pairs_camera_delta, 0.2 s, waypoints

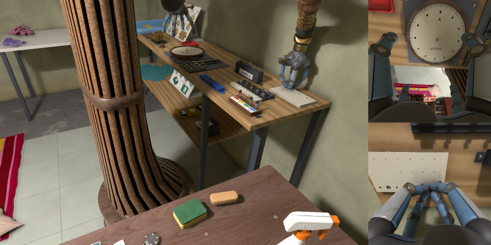R 548 -194 1233, 0 84 55, 34 -52 79, 12, tips 0 -13 180, 16 1 180, 0 18 178, -14 1 180. L -39 -633 1646, 0 84 55, 96 15 -22, 195, tips 0 110 179, 110 0 179, 0 -110 179, -110 0 179. Base. Camera 1447, 0 -84 -55

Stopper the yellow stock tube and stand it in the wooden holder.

R: position x=-1 y=-8 z=-5 rotation rx=+0.0 ry=-0.1 rz=+0.1 grip=-4 thumb thumb_x=+0 thumb_y=+0 thumb_z=-2 index index_x=-2 index_y=-1 index_z=-2 middle middle_x=+0 middle_y=-3 middle_z=+0 ring ring_x=+1 ring_y=-1 ring_z=-2 | L: position x=+0 y=+0 z=+0 | base forward=-1 left=+0 turn_left=+0.0
